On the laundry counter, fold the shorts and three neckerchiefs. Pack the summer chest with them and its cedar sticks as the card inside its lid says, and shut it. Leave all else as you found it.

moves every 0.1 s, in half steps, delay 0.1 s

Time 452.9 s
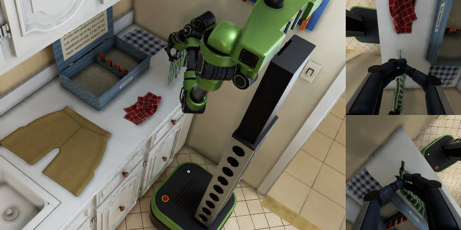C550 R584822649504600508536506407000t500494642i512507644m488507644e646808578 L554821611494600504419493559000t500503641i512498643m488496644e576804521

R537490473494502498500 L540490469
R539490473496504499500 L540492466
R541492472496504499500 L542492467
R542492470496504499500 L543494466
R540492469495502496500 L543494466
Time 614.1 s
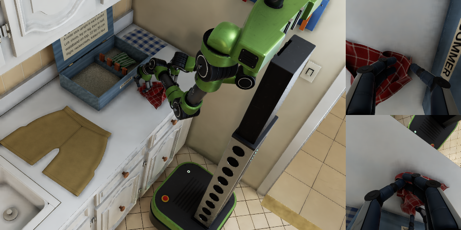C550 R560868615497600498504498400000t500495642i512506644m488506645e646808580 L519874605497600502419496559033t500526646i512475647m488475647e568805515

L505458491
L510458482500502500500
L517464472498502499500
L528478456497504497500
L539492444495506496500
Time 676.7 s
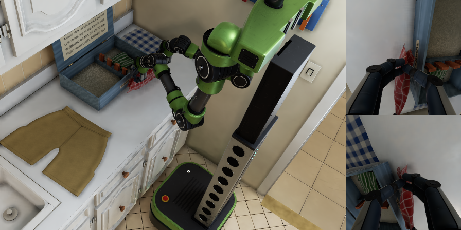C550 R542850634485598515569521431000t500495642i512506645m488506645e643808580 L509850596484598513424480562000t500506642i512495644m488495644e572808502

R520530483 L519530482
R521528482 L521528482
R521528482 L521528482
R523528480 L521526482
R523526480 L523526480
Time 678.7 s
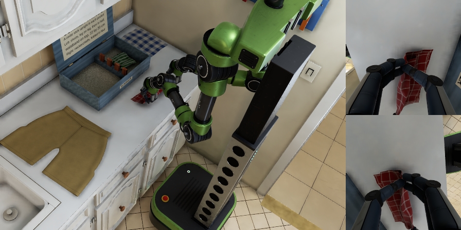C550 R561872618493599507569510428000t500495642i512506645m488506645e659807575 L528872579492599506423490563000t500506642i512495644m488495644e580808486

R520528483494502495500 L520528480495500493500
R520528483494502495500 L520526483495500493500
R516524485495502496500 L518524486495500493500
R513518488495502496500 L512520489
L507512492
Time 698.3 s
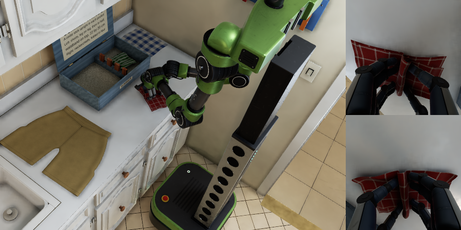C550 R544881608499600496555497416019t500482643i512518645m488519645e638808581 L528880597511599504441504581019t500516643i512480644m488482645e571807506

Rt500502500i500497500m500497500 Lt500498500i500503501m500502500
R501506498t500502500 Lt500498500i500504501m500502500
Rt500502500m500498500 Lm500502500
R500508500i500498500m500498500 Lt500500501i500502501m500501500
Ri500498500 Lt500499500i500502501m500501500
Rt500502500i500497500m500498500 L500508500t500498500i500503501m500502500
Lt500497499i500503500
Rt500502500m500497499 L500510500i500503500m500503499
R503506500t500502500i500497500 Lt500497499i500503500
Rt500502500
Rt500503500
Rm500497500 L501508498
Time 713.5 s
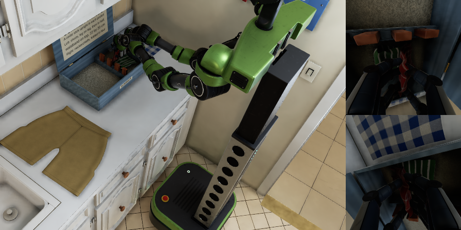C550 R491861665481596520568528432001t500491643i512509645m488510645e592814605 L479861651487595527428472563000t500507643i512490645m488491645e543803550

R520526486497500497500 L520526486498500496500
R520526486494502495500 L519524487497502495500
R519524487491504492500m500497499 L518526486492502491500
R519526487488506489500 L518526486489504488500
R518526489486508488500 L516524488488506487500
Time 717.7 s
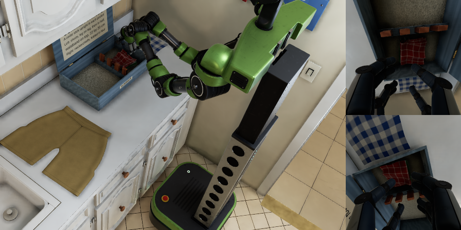C550 R505840656494600508565510425032t500474645i512525646m488524647e594815604 L493840642501599516429489569033t500526646i512476647m488476647e546807547

R529502549497524503500t500491500i500509500m500509500 L498494432496492499500
R535502563496532502500t500497500i500504500m500504500 L497494412494490500500t500502500
R540504570496538502500t500490500i500510500m500510500 L496494401493490499500
R539506571493538502500t500496500i500504500m500504500 L497498397493490499500i500499500m500499500
R536508569493538502500t500489500i500511500m500511500 L500498397491490498500
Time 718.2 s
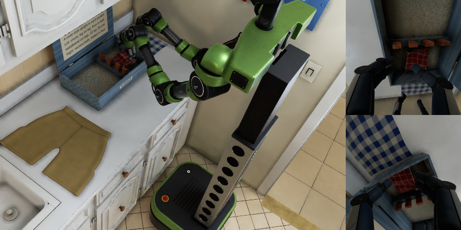C550 R511841668494600506548508413051t500465645i512534647m488534647e594813609 L492839625500599513425492565037t500528646i512474647m488474647e549815537

R533508569494538500500t500497500i500503500m500503500 L502500395491488498500t500501500i500498500m500498500
R530510566496538502500t500490500i500510500m500510500 L505500398491490498500m500499500
R528516565496538502500t500497500i500504500m500504500 L506502396491490498500
R526528565496536502500t500489500i500511500m500511500 L509504399493492499500
R524542566494534500500t500497500i500504500m500504500 L510506397493492499500
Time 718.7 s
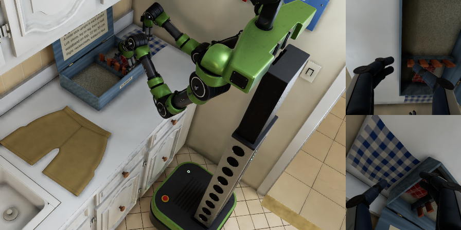C550 R518843683494600503521504402070t500456646i512543647m488543647e593809617 L492839603500600507419496559040t500529646i512472647m488472647e553823524

R520554565494534500500t500489500i500511500m500511500 L512510399493492499500
R518562558496534502500t500496500i500504500m500504500 L513514397494492498500
R513568543496532502500t500489500i500511500m500511500 L516518400494492498500
R509570526496528502500t500496500i500504500m500504500 L517522398494492498500
R505572512499518502500t500489500i500512500m500512500 L519524400493492499500
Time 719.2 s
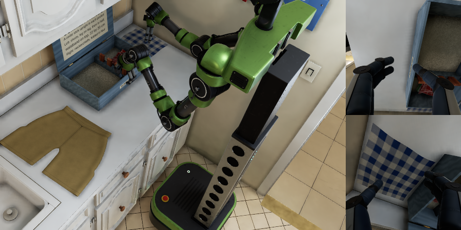C550 R521856696494600500495499400093t500444646i512555647m488555647e590803624 L495841581501600503416499554040t500529646i512472647m488472647e560828511

R503574503t500495499i500505499m500505499 L519526402493494499500
R501566498t500488499i500512499m500512499 L517522417494494498500
R500554497t500489500i500513499m500513499 L516518437
R501532498t500490501 L510512461
Rt500494500i500506500 L506508481497500500500
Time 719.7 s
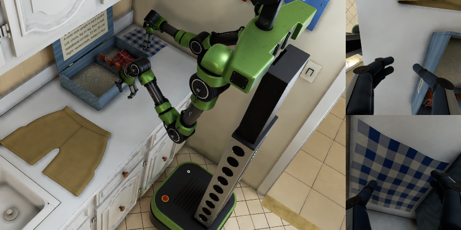C550 R521870697493600500490499401124t500429645i512571646m488571647e589801625 L499846562502600500414502550040t500529646i512472647m488472647e568831501

Rt500497500
hold
hold
R501506498
R500512497
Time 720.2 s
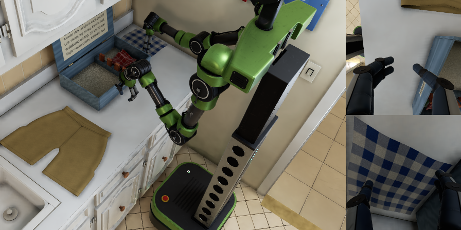C550 R522871697493600500490499401126t500425646i512574646m488574646e589801625 L499846561502600499414502551040t500529646i512472647m488472647e568831500

R498522499
R500528500
R500534500
R500534500
R500528500
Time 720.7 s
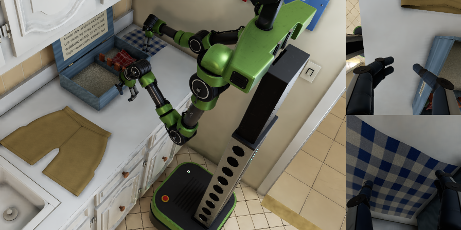C550 R521877697493600500490499401126t500425646i512574646m488574646e587798627 L499846561502600499414502551040t500529646i512472647m488472647e568831501

R501522498
hold
hold
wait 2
R501502498
hold
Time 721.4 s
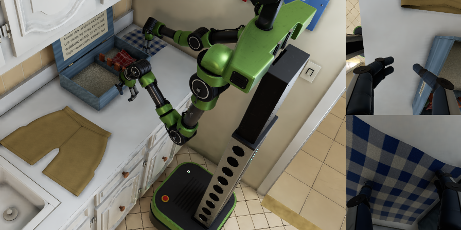C550 R521880697493600500490499401126t500425646i512574646m488574646e586797627 L499846561502600499414502551040t500529646i512472647m488472647e568831501

R501502498
hold
R508502494
R518502489
R531504480498500499500
R541504472
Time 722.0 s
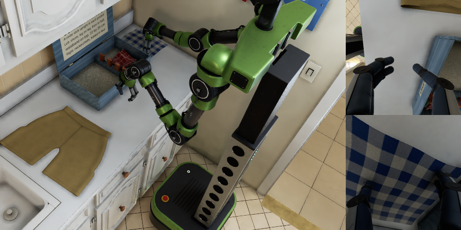C550 R523881696493600500490499401126t500425646i512574646m488574646e589801625 L499846561502600499414502551040t500529646i512472647m488472647e568831501

R545504467
R547504467500500497500t500501500
R547506467
R547506467
R547506467
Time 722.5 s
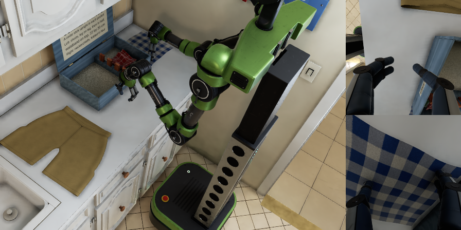C550 R532881690494600500490499401126t500425645i512574646m488574646e600813617 L499846561502600499414502551040t500529646i512472647m488472647e568831501

R547506467
R547506467500500497500
R547506467i500499501
R547506467498500496500
R547506467i500498501
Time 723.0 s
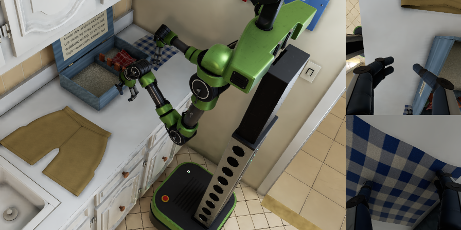C550 R542881683495600500490499401126t500425645i512575646m488574646e609821609 L499846561502600499414502551040t500529646i512472647m488472647e568831501

R549506466t500501501
R549506466
R549506466t500502501i500498501
R549506466500500497500
R547506467
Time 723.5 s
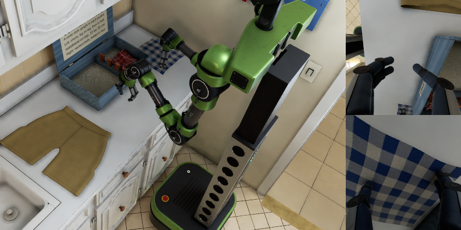C550 R551881676496600500490499401126t500424645i512574647m488574646e618826602 L499846561502600499414502551040t500529646i512472647m488472647e568831501

R547506467500502497500
R547506467
R549506466
R549506466
R549506466500500497500i500498500
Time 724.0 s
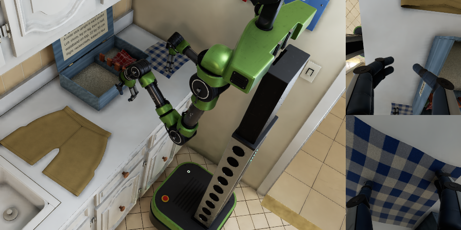C550 R561881670497600500489499401126t500425646i512574647m488574646e627830595 L499846561502600499414502551040t500529646i512472647m488472647e568831501

R547506467
R547506467
R546506466498502499500
R546504466
R546504466
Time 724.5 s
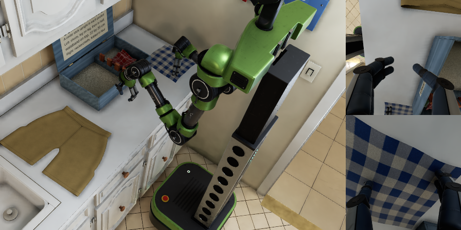C550 R571881663498600500488499401126t500425646i512573647m488574646e635832587 L499846561502600499414502551040t500529646i512472647m488472647e568831501

R547504467500500497500i500500501
R547506467
R545504467
R539504470i500499500
R531504477498502499500i500499500
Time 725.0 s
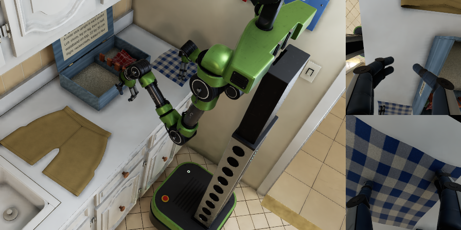C550 R580881656499600500488500401126t500425646i512574647m488574646e643832580 L499846561502600499414502551040t500529646i512472647m488472647e568831501

hold
hold
hold
hold
R504504493
R506504484i500501500
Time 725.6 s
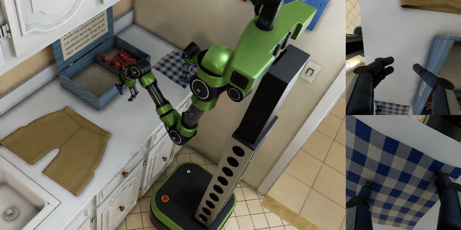C550 R583881654500600499487499401126t500425646i512573647m488574646e645832579 L499846561502600499414502551040t500529646i512472647m488472647e568831501

R505504473t500501500
R503504460
R497504455t500501500
R490504454498500499500
R482504457
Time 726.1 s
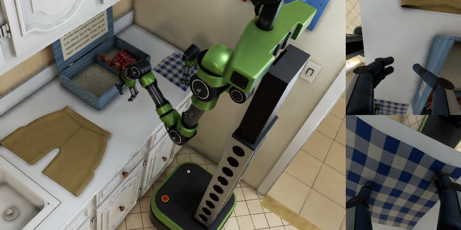C550 R584881647500600499487499401126t500425645i512575647m488574646e649832576 L499846561502600499414502551040t500529646i512472647m488472647e568831501

R476504458t500500501i500499500
R474502456499502502500
R473502455t500501501
R473504455
R470504455500502500500
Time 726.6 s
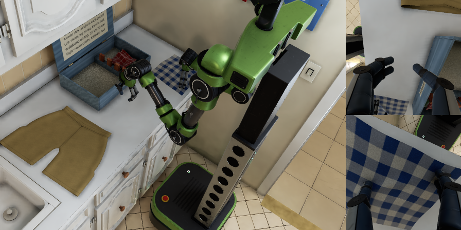C550 R578881638500600499486499401126t500424645i512573647m488574646e650832576 L499846561502600499414502551040t500529646i512472647m488472647e568831501

R470504455498502499500
R470504455t500502500
R469502457497502500500
R469504457499502502500t500503501
R470504458499502502500
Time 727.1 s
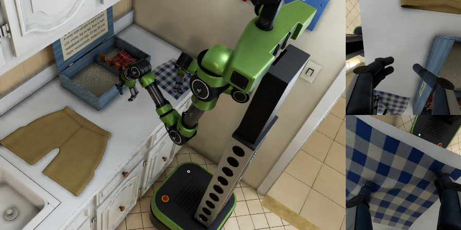C550 R572881628501600499485499401126t500425645i512574647m488574646e648832578 L499846561502600499414502551040t500529646i512472647m488472647e568831501

R470502458500502500500
R470502458
R470504458499502502500
R470504458497502500500
R473502458497502500500
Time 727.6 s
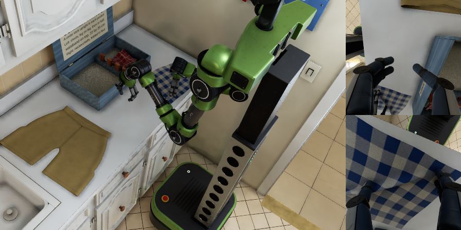C550 R565881619500600500484500401126t500425646i512574647m488574646e645832580 L499846561502600499414502551040t500529646i512472647m488472647e568831501

R470502458t500501501
R470504458499502502500
R470504458
R472502459
R472502459498502499500
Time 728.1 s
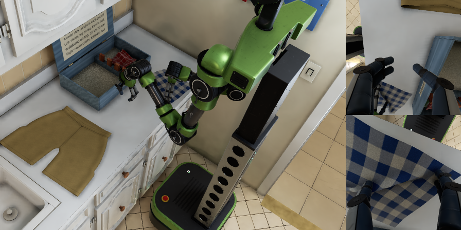C550 R558881610500600499482499402126t500424646i512574647m488574646e640832581 L499846561502600499414502551040t500529646i512472647m488472647e568831501

R472502459
R470502458t500503500
R470502458499502502500
R470502458
R472502459499502502500
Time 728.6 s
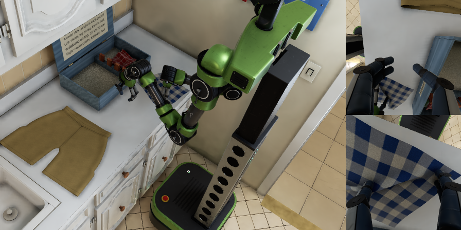C550 R552881601500600499481500402126t500426645i512574647m488574646e633832581 L499846561502600499414502551040t500529646i512472647m488472647e568831501

R473502463
R478502470t500500501
R484502478497502500500
hold
Rt500501500
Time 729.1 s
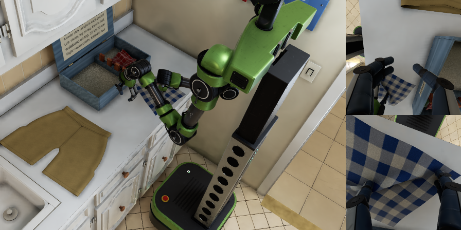C550 R547881594500600499479499402126t500425645i512574647m488574646e629831580 L499846561502600499414502551040t500529646i512472647m488472647e568831501

R501504498500500500500
hold
Rt500501501
R502502501
R505502504
R511504509499502502500
